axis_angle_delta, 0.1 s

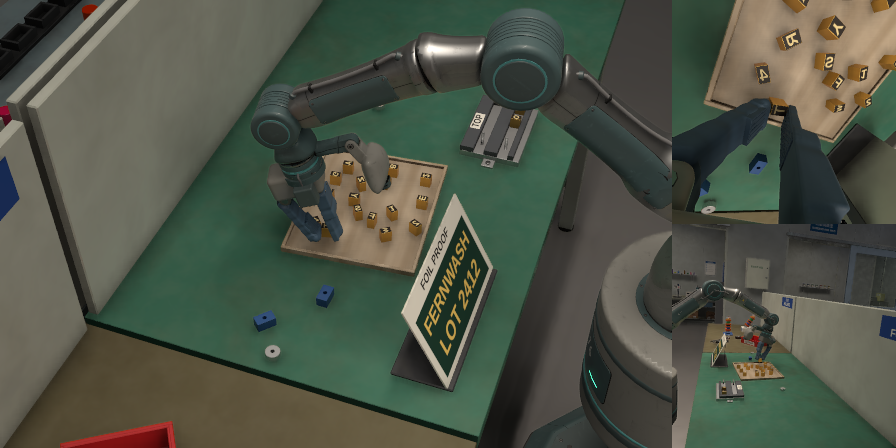R 609 -116 44, -29 2 -96, -96 4 29, 18. Base. Camera 547 1064 1225, 3 -71 -70, -100 -2 -3

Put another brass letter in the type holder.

position: -1.8 -1.4 2.6; rotation: 0.01 0.04 -1.00 1.5; gripper: 1.0
base: 0.0 0.0 0.0
